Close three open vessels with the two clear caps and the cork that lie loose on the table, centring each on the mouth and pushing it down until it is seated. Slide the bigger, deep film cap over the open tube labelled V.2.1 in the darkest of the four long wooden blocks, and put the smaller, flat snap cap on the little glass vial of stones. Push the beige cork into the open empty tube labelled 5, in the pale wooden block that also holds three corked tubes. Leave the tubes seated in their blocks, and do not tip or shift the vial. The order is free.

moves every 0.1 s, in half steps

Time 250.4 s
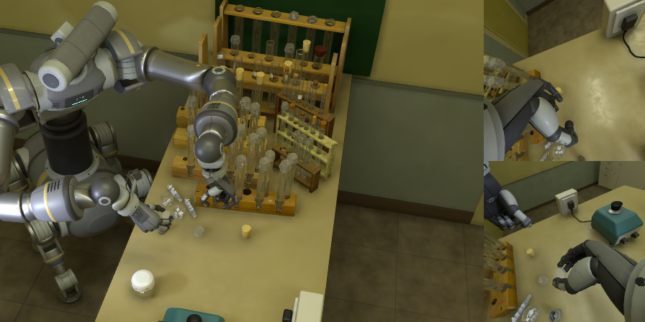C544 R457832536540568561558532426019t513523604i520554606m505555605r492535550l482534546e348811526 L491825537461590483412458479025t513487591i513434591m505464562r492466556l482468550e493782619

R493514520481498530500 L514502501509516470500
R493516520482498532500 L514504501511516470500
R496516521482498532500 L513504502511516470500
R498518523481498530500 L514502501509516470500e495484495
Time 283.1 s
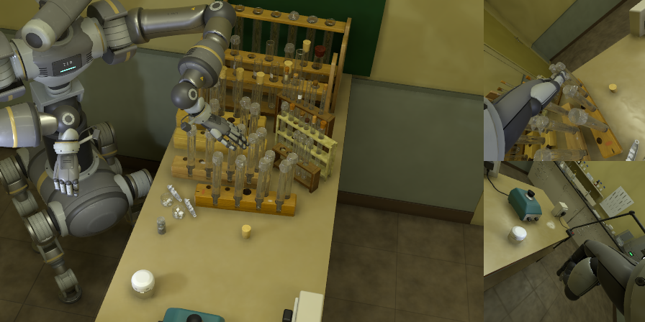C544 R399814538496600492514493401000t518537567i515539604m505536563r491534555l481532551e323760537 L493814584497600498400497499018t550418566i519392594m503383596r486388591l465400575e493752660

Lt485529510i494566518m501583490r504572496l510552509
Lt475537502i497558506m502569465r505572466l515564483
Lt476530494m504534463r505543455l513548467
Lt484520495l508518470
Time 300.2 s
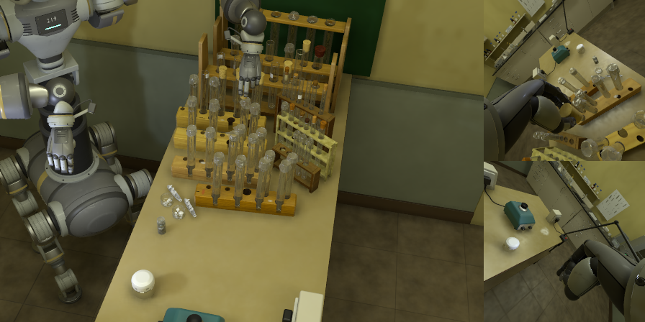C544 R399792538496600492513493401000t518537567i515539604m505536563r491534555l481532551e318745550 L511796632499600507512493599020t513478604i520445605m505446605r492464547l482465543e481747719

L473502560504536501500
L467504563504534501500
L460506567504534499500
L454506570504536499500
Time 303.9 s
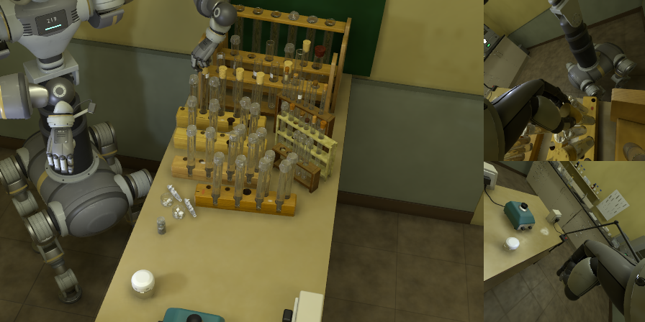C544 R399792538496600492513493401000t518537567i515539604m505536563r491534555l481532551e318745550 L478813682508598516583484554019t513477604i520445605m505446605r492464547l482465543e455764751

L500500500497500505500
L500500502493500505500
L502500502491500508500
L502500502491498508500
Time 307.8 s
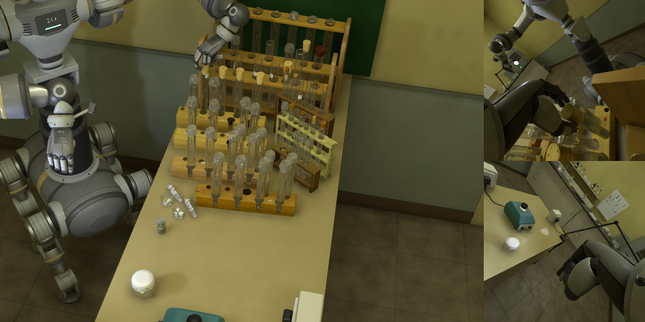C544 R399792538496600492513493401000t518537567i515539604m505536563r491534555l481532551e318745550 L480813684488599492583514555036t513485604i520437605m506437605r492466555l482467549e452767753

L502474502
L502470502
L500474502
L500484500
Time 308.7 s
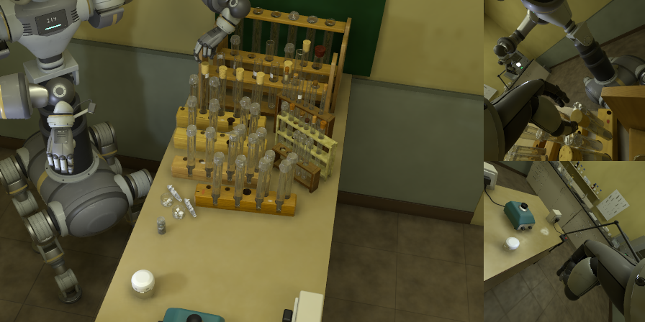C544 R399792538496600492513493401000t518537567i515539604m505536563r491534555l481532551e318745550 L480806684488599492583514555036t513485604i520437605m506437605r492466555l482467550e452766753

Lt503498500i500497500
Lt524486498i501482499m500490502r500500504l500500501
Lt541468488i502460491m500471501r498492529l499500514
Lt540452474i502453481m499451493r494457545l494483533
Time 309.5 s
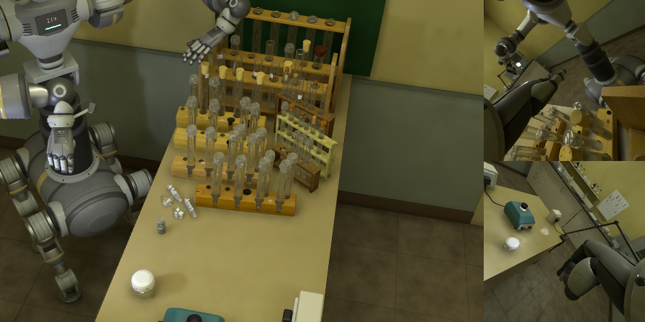C544 R399792538496600492513493401000t518537567i515539604m505536563r491534555l481532551e318745550 L480806684488599492583514555025t552415563i522382584m504374588r485385589l466403578e452766753

Lt498507506i494519515m499517512r501504503l498496497
Lt494518511i491546524m499557516r502535513l502517509
Lt484529510i494566518m501582490r504572498l510549505
Lt474536501i498559506m502567465r506572467l515561484
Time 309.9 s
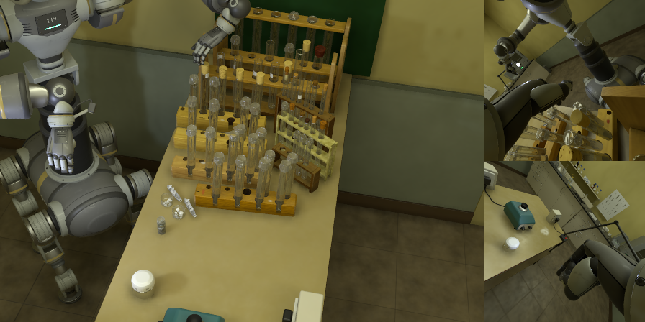C544 R399792538496600492513493401000t518537567i515539604m505536563r491534555l481532551e318745550 L480806684488599492583514555000t540436575i514435608m503446595r488440597l472436587e452766753

Lt475529495m502534460r505544459l512546467
Lt484519494i501516496l508517469
Li500504499l503502484
Lt497504497i500504499r500501495
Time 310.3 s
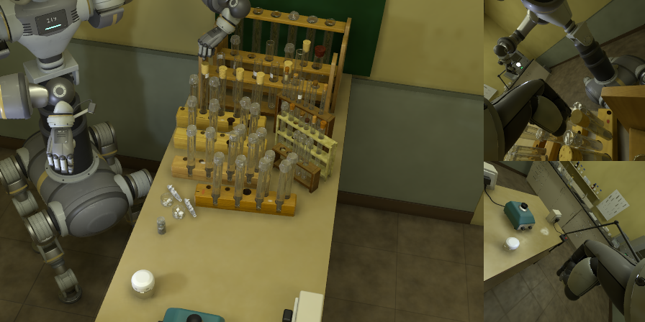C544 R399792538496600492513493401000t518537567i515539604m505536563r491534555l481532551e318745550 L480806684488599492583514555000t520461569i514458605m505464563r492466560l481467552e452766753

L500504500t498502498m500500499r500500495l500500497
L500510500t498501499i500501500
L500512500t499501500
L500514500t499501500
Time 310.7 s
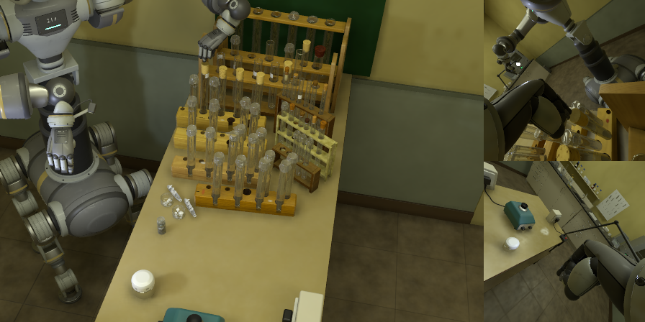C544 R399792538496600492513493401000t518537567i515539604m505536563r491534555l481532551e318745550 L480808684488599492583514555000t518462568i514460605m505464563r492466555l481467550e452766753

L500514500
L500514500
L500514498
L500516500
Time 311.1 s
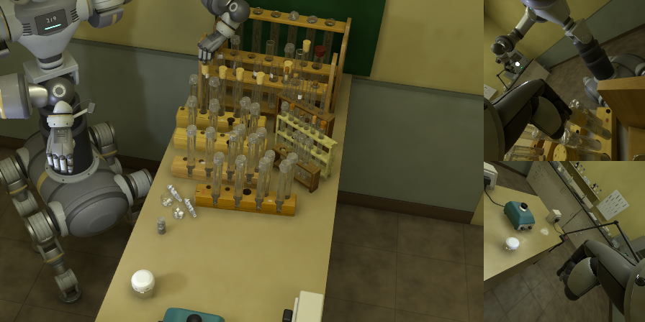C544 R398792538496600492513493401000t518537567i515539604m505536563r491534555l481532551e318745550 L480810684488599492583514554000t518463568i515462604m505464563r492466555l481467550e453766753

L500520502
L500524502502500500500
L500524502i500498501
L502526502i499495502
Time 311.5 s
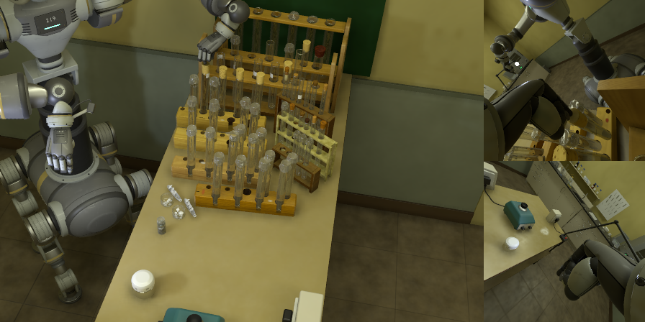C544 R398792538496600492513493401000t518537567i515539604m505536563r491534555l481532551e318745550 L479810684488599492583514554000t518464568i515465603m505464563r492466555l481467550e453766753

Li499494502
L503526504i498492503
Li498491503
Li498490503
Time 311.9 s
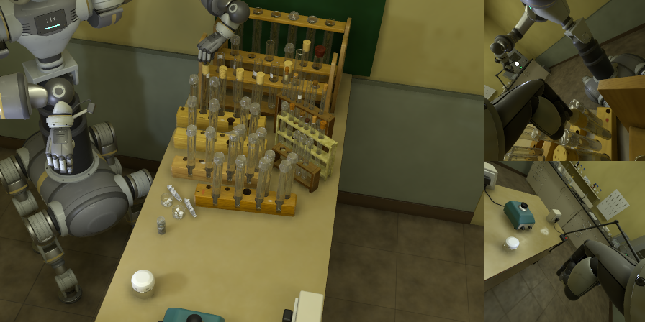C544 R398792538496600492513493401000t518537567i515539604m505536563r491534555l481532551e318745550 L479810684488599493583514554000t518464568i515465603m505464563r492466555l481467550e453766752

hold
L504498501i498489503
L503492504i498488504
L501486504i499493502
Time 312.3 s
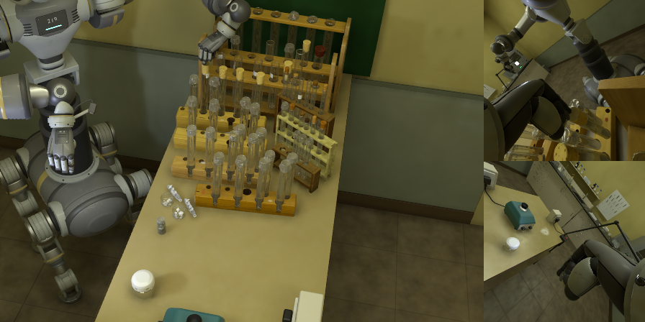C544 R399792538496600492513493401000t518537567i515539604m505536563r491534555l481532551e318745550 L480809684488599493583514555000t518463568i514456606m505464563r492466555l481467550e453765753

L497476505i500501500
L498456500i501504499
L500430498
L500410498e507494495
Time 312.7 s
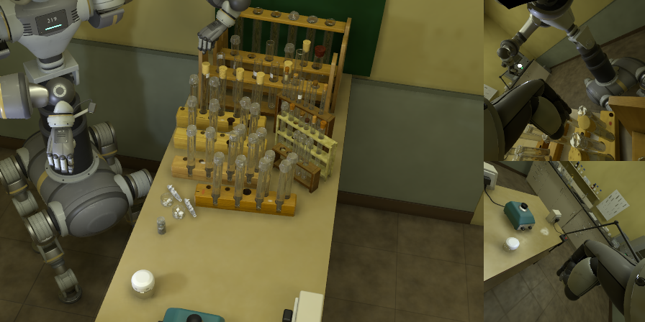C544 R399792538496600492513493401000t518537567i515539604m505536563r491534555l481532551e318745550 L480797684488599493583514555000t518463567i515459605m505464563r492466555l481467550e453764753

L500402500e513500492
L500424500e511498494
L500466500500500500500e507496497
hold
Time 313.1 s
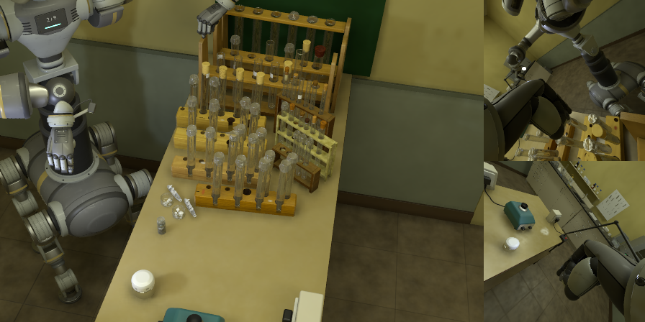C544 R399792538496600492513493401000t518537567i515539604m505536563r491534555l481532551e318745550 L480784684489599493583514555000t518463567i515459605m505464563r492466555l481467550e454764752

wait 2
Lt500499502i499498501
Lt499501515i499486503m500499509r500501504l500500501
Lt497516532i500469503m499488529r499498522l501502512
Lt496536534i502460500m499469539r498476543l499492532
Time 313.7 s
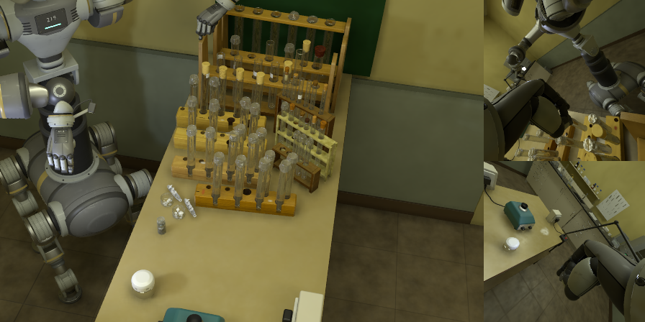C544 R399792538496600492513493401000t518537567i515539604m505536563r491534555l481532551e318745550 L480785684488599493583514555006t516469591i514440608m504460583r491468569l482469557e454764752

Lt496544521i503464497m499451532r498452542l496464539
Lt498532506i503477496m500463515r499452524l494447524
Lt499516499i502488497m500478502r500466505l496454504
Lt500507498m500489499r500484498l500480496
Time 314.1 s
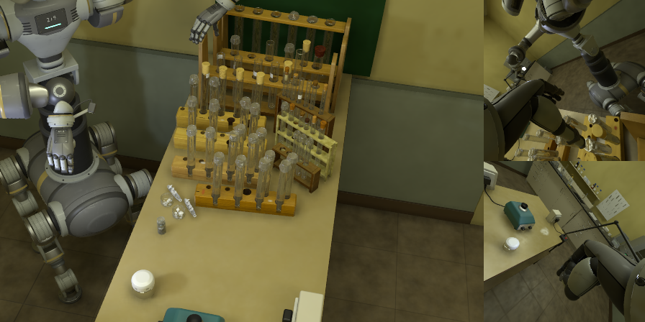C544 R399792538496600492513493401000t518537567i515539604m505536563r491534555l481532551e318745550 L480785684488599493583514555081t513508604i517412605m504416606r490416603l476418589e454764752

Lr500491499l501493497
Lm500496500l500496498
Rt500500502i499504501
Rt499499514i499516504m500501510r500499504l501500500
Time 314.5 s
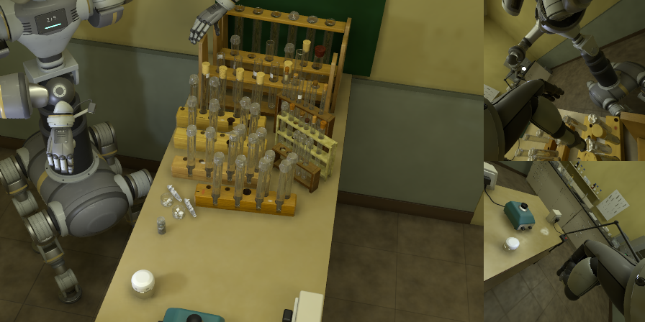C544 R399792538496600492513493401000t518537568i515540604m505536563r491533556l481532551e318745550 L480785684488599493583514555081t513511603i517411604m504410605r490409602l476413586e454764752

Rt497485532i500533504m499512529r500502522l501498512 Ll500499499
Rt496461534i502539501m498531539r498524543l499509532
Rt496457522i503532498m499548531r497548541l495536539
Rt498466506i503522496m500536515r498549524l494553524
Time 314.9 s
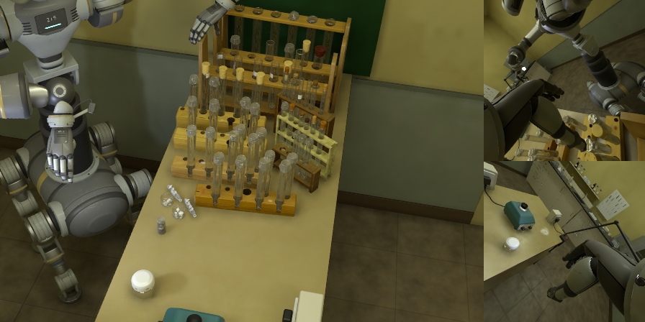C544 R399792538496600492513493401064t513500605i516579607m503573605r489564602l479552590e318745550 L480785684488599493583514555081t513511603i517411604m504410605r490409602l477415587e454764752

Rm500522502r500536505l496545504
Rt500494498m500511499r501514499l500520496
Rt500497499r500508498l501509496
Rl500505497
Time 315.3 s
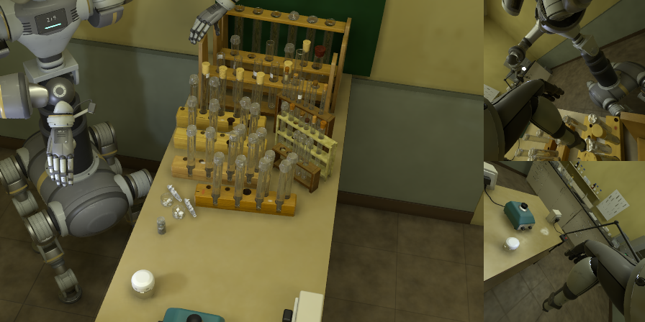C544 R399792538496600492513493401081t513490603i517588604m503589605r489589602l477585587e318745550 L480785684488599493583514555081t513511603i517411604m504410605r490409602l477415587e454764752

hold
hold
Rl501500500
Rl500499501
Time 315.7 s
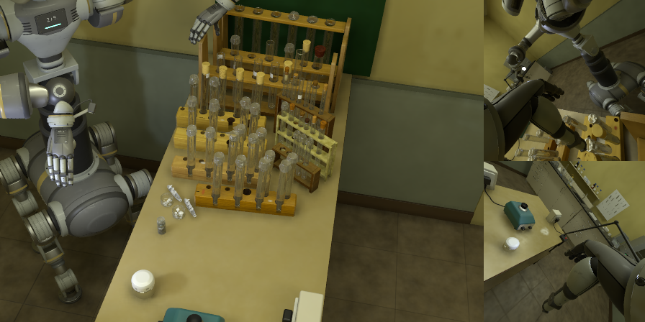C544 R399792538496600492513493401081t513489603i517588604m503589605r489590602l477588586e318745550 L480785684488599493583514555081t513511603i517411604m504410605r490409602l477414587e454764752

hold
Rl500501500
hold
hold
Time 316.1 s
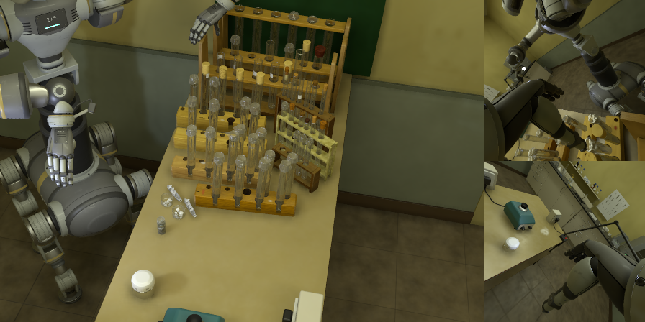C544 R399792538496600492513493401081t513489603i517588604m503589605r489590602l477587586e318745550 L480785684488599493583514555081t513511603i517411604m504410605r490409602l477414587e454764752

hold
hold
hold
hold
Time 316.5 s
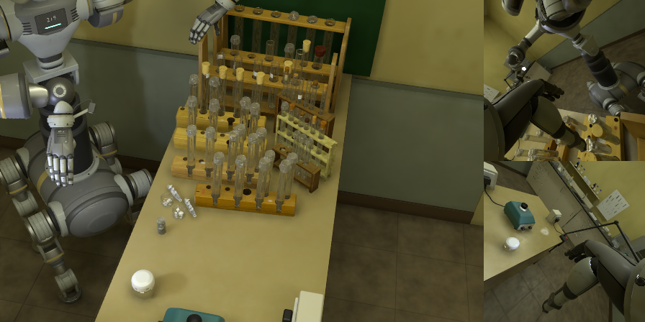C544 R399792538496600492513493401081t513489603i517588604m503589605r489590602l477587586e318745550 L480785684488599493583514555081t513511603i517411604m504410605r490409602l477414587e454764752

hold
hold
hold
hold
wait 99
done
